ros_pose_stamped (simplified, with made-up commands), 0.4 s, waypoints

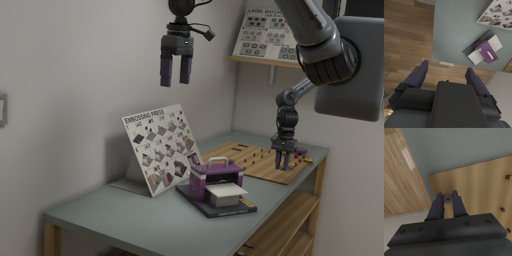R 285 -367 908, 0 0 -100, 100 -4 0, 23. L 432 315 1300, 0 0 -100, 0 -100 0, 94. Base. Camera -181 1391 1459, 44 -87 -23, -88 -47 8
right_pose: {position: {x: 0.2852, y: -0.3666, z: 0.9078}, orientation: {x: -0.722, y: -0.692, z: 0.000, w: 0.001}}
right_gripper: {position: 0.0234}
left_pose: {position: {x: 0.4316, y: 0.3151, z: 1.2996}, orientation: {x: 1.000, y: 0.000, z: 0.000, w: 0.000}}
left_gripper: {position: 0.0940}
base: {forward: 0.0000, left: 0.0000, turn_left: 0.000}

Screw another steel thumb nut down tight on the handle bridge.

right_pose: {position: {x: 0.3056, y: -0.2437, z: 0.9490}, orientation: {x: -0.534, y: -0.846, z: -0.001, w: -0.001}}
right_gripper: {position: 0.0004}
left_pose: {position: {x: 0.4317, y: 0.3152, z: 1.2998}, orientation: {x: 1.000, y: 0.000, z: 0.000, w: 0.000}}
base: {forward: 0.0002, left: -0.0001, turn_left: 0.000}
